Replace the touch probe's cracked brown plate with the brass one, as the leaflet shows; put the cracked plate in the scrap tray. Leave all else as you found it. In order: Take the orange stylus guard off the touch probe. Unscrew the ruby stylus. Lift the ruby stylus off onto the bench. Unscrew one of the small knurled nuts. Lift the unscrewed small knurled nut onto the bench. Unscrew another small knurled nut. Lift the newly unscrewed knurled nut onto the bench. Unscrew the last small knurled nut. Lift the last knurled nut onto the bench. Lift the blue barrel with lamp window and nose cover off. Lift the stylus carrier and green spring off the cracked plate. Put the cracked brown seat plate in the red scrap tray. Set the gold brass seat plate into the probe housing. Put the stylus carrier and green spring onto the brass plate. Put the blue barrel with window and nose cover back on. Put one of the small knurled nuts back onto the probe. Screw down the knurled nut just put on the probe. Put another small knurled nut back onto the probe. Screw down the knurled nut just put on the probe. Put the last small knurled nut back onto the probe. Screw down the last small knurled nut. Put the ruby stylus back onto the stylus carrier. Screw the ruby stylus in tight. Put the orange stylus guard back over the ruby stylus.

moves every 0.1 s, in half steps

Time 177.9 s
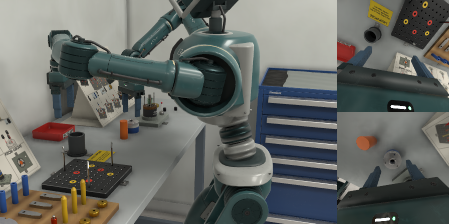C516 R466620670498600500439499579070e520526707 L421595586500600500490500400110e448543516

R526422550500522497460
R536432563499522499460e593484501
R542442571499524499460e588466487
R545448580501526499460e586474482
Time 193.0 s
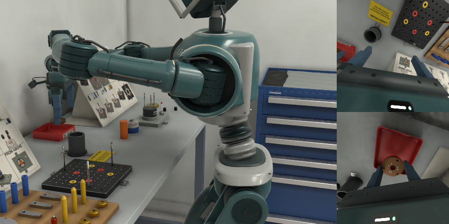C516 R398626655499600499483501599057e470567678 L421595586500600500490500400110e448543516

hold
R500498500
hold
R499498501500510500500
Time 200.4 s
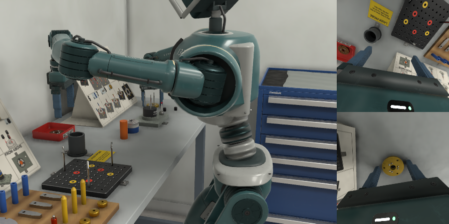C516 R483639761500600500597500525072e538560715 L421595586500600500490500400110e448543516

hold
hold
R499500501500498500460
R500500500500498500460
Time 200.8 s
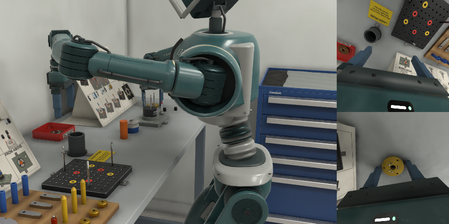C516 R483639761500600500597500526065e538560715 L421595586500600500490500400110e448543516

R500500500500500500460
R500500500500500500460
R500500500500500500490
R500500500500500500490
R500500500500500500490
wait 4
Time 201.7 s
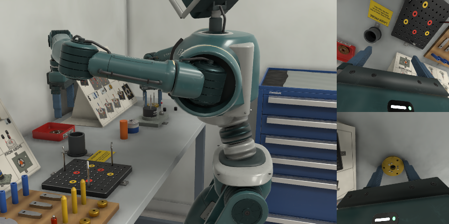C516 R483639760500600500597500526057e538560715 L421595586500600500490500400110e448543516

R500480500500496500500
R500458494500488500500
R499434479500470500500
R499422459499450501500
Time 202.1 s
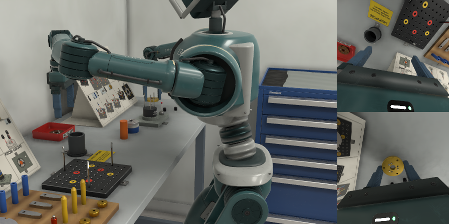C516 R483629757499600500591500541057e541559715 L421595586500600500490500400110e448543516

R499424436499438501500
R501436418500436500500
R498444407500438500500
R498448404499438499500
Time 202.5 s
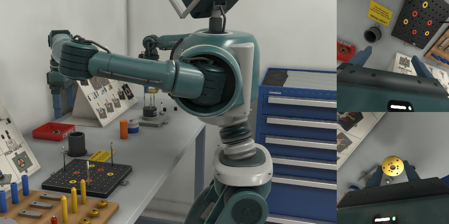C516 R483615740499600501563500577057e552556714 L421595586500600500490500400110e448543516

R499448402497436500500e531504495
R498450404497436500500e524502493
R498450404500438500500e511502497
R499452402499438499500
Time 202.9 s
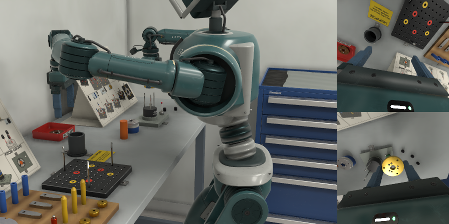C516 R482605720499600501522499598057e557556712 L421595586500600500490500400110e448543516

R498454404497436500500
R498464409499436499500
R496490425499436499500
R498516446499440499500
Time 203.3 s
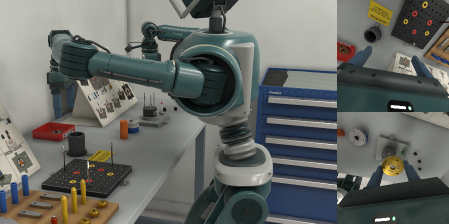C516 R482600702499600501476499597057e556556713 L421595586500600500490500400110e448543516

R499534470497454500500
R500538486497472500500
R500524497500488500500
R500508500500496500500
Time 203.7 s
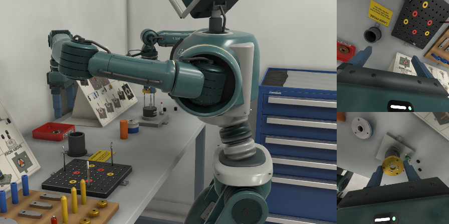C516 R482606700499600500458500591057e556555713 L421595586500600500490500400110e448543516

hold
hold
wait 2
R501500499
R501506499
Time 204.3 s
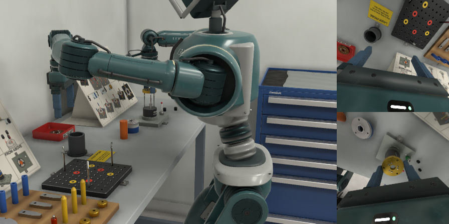C516 R482607700499600500458500591057e556555713 L421595586500600500490500400110e448543516

R501510499
R500510500
R500510500
R500510500
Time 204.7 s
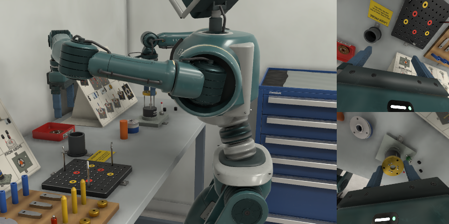C516 R482609700499600500458500591057e556555713 L421595586500600500490500400110e448543516

R500510500
R500510500
R500510500
R500510500
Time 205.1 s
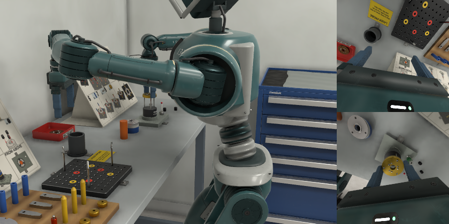C516 R482611700499600500458500591057e556555713 L421595586500600500490500400110e448543516

R500512500
R500516500
R500500500
hold
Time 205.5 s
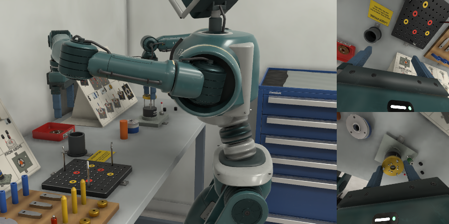C516 R482612700499600499458500591057e556555713 L421596586500600500490500400110e448543516

hold
hold
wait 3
R497496500
R499498501
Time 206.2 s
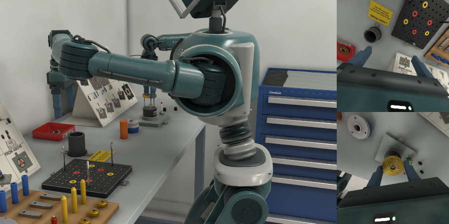C516 R482611700499600499459500591057e556555713 L421595586500600500490500400110e448543516

R499502501
R499508501
R500512500
R500512500
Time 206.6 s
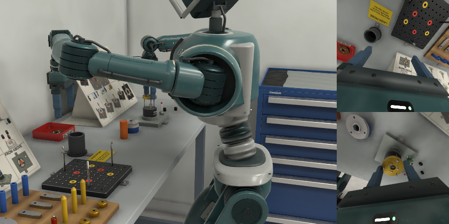C516 R482613700499600499459500591057e556555713 L421595586500600500490500400110e448543516

R499512501
R497512500
R497510500
R497510500
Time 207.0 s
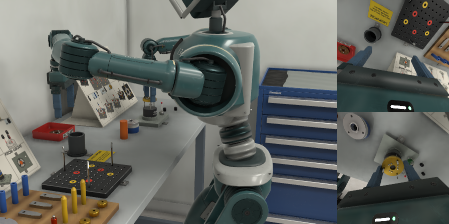C516 R482616700499600500459500591057e556555713 L421595586500600500490500400110e448543516

R499510501
R499512501
R497512500
R497512500
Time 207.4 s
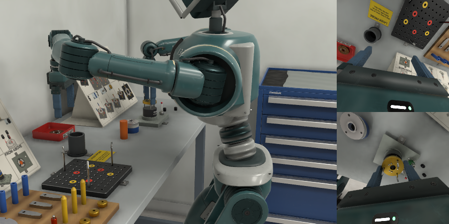C516 R482618700499600500459500591057e555555713 L421595586500600500490500400110e448543516

R497510500
R497510500
R497510500
R499512499
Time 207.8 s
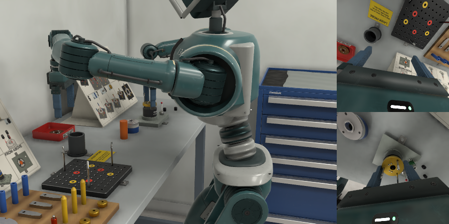C516 R482621700499600500459500591057e555555713 L421595586500600500490500400110e448543516

R499512499
R499512499
R497510500
hold
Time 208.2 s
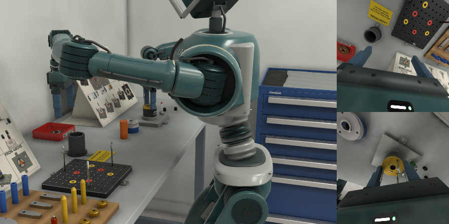C516 R482623700499600500459500591057e555555713 L421595586500600500490500400110e448543516

hold
R499500499500498500515
hold
R500500500
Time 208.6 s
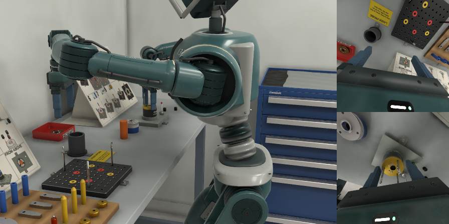C516 R482623699500600500458500591072e554555713 L421595586500600500490500400110e448543516

hold
hold
R500488500
R500470500
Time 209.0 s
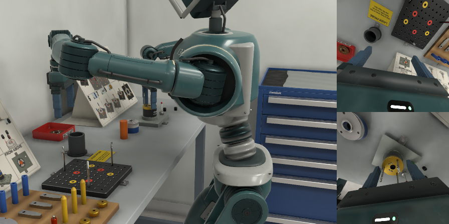C516 R482621700499600500458500591072e555555713 L421595586500600500490500400110e448543516

R500454500
R500446500
R500442500500502500500
R501440501
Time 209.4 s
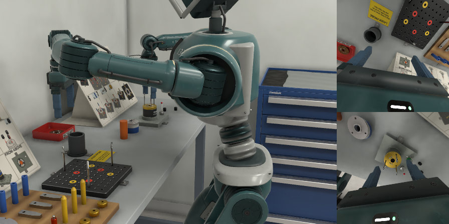C516 R482610700499600500458500591072e556554713 L421595586500600500490500400110e448543516

R501444507500504500500
R501450516500508500500
R500464528500510500500
R500476540500512500460
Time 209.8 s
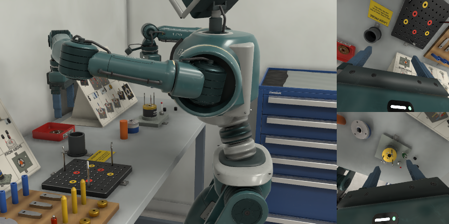C516 R482600704499600500463500593072e556554713 L421595586500600500490500400110e448543516

R501488547500514500460e503506500
R501498550500514500460
R501510547500512500460
R500522542501512499465
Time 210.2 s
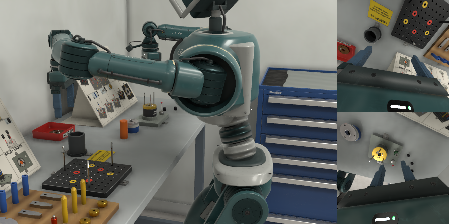C516 R482601714499600499473500596040e557555712 L421595586500600500490500400110e448543516

R500536531501510499500
R498548516500508500500
R500556506
R501558501
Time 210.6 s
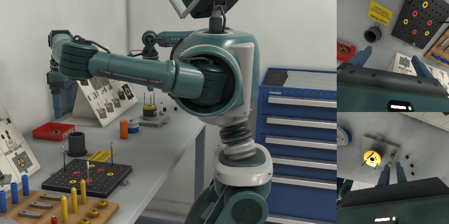C516 R482611717499600500478500597018e557554712 L421595586500600500490500400110e448543516

R500558500
R499554499
R499538499
R500516500
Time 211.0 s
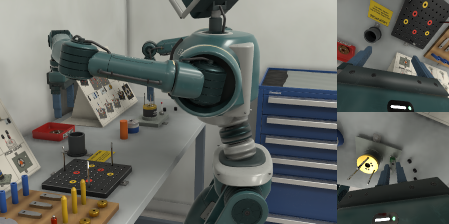C516 R482621717499600500478500597018e556554713 L421595586500600500490500400110e448543516

hold
hold
R500512500
R500524500
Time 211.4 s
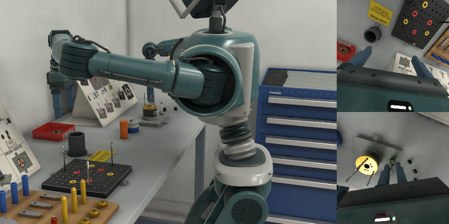C516 R482622717499600500478500597018e556554713 L421595586500600500490500400110e448543516

R500528500
R500522500
R500512500
hold
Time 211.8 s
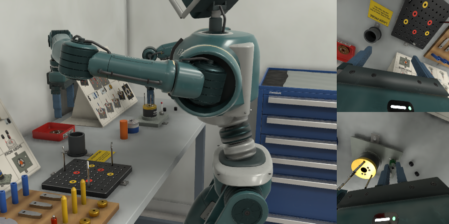C516 R482626717499600500478500597018e555554713 L421595586500600500490500400110e448543516

hold
R500500500500500500482
hold
hold
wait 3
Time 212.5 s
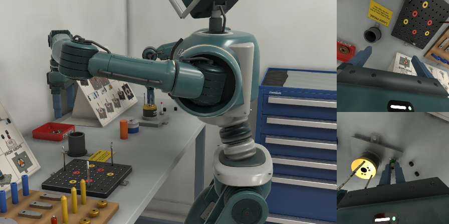C516 R482626717499600500478500598013e555554713 L421595586500600500490500400110e448543516

R500484500
R501462499e510508499
R500438492e514508497
R500420483e513498496
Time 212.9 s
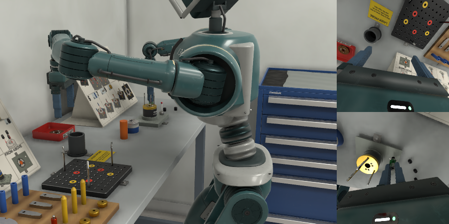C516 R482619717499600500478500597013e557555712 L421595586500600500490500400110e448543516

R500408475e504496499
R502404467e500502500
R499402462e490508504
R500406460500502500500
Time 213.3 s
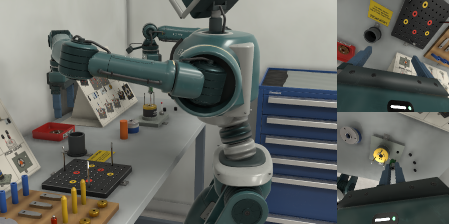C516 R483599710499600500477500597013e557555712 L421595586500600500490500400110e448543516

R499408462
R500414463
R499432467
R499458473
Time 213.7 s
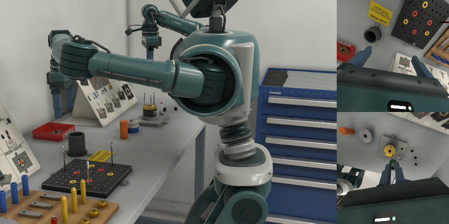C516 R483581702499600500478500598013e551556714 L421595586500600500490500400110e448543516

R499494482
R500528492
R500562497
R500580500
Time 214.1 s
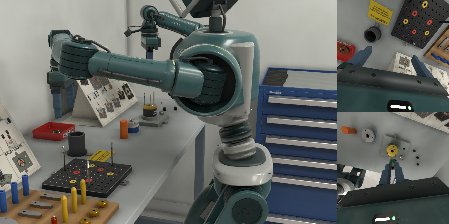C516 R482586700499600500478500598013e552555714 L421595586500600500490500400110e448543516

R501578499
R500566500
R500558500
R500554500
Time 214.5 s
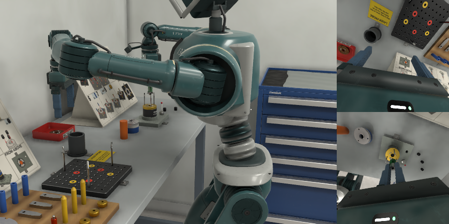C516 R482601700499600500478500598013e556554713 L421595586500600500490500400110e448543516

R500550500
R500540500
R501522499
hold
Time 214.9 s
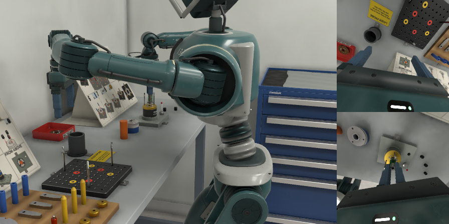C516 R482609700499600500478500598013e556554712 L421595586500600500490500400110e448543516

R500500500
hold
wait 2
R499502499
R499506499
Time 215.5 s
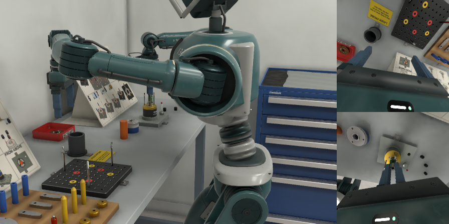C516 R482610700499600500478500598013e556554712 L421595586500600500490500400110e448543516

R500510500
R500510500
R500510500e501510501
R500508500500498500500e500508500
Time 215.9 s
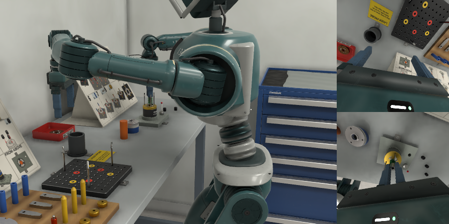C516 R482612700499600500479500598013e556555713 L421595586500600500490500400110e448543516

R500504500
hold
hold
R501504501500500500510
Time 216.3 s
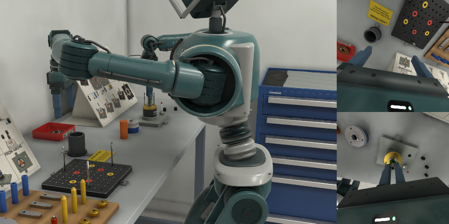C516 R482612700499600500478500597013e556555713 L421595586500600500490500400110e448543516

R501504501500500500505
hold
R500500500
R500490500
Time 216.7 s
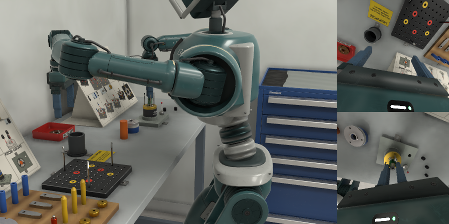C516 R482612700499600500478500597018e556555713 L421595586500600500490500400110e448543516

R500472500
R500452500500498500500
R500436500499492499500
R497430494499486499500
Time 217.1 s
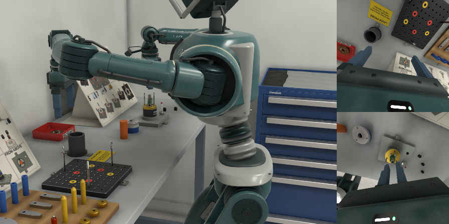C516 R482601700499600500474500597018e556555713 L421595586500600500490500400110e448543516

R494432489500480500500
R486454474500478500540
R475488457500476500540
R465524442500476500540
